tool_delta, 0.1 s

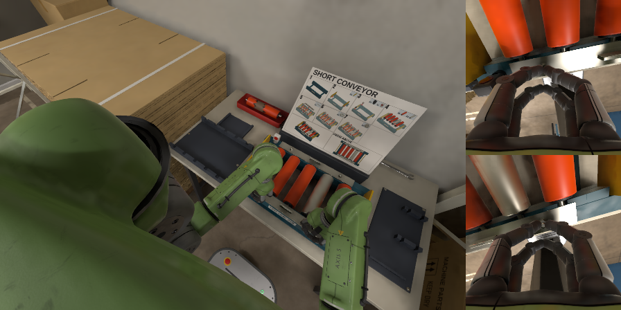R 278 692 143, 0 100 0, 60 0 -80, 4, tips 19 -10 145, 18 10 146, -18 6 145, -18 -5 146. L 96 690 282, 0 100 0, 63 0 -78, 0, tips 19 7 144, 18 -7 145, -18 -5 145, -18 6 145. Base. Camera 783, 0 83 56, 100 0 0

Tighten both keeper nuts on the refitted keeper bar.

R500499502500500507496t500511496i500482492m500484492r500517491 L499500503500499507500t500494498i500515493m500516492r500484492 B500500500
